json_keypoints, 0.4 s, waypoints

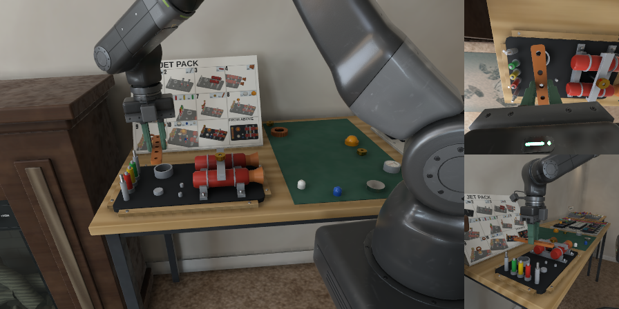R 463 426 919, 0 -1 -100, 6 -100 1, 23. Camera -235 312 1229, 89 -9 -45, -13 -99 -4
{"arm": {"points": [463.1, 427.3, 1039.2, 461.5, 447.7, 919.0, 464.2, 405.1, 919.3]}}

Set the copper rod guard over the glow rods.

{"arm": {"points": [461.8, 501.4, 1025.6, 462.7, 511.3, 905.6, 461.3, 491.1, 905.6]}}
